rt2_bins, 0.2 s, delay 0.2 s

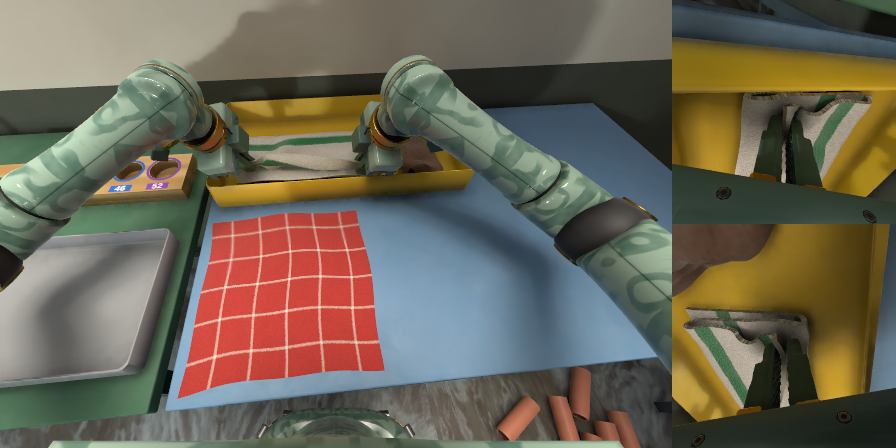R 613 -51 835, 39 24 -89, -91 -9 -42, 8. L 612 178 834, 42 -18 -89, 91 8 41, 6. Base. Camera 211 0 1203, 57 0 -82, 0 -100 0

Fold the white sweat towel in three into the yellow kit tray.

0 128 128 128 128 128 128 214 128 128 128 128 128 128 204 128 128 128
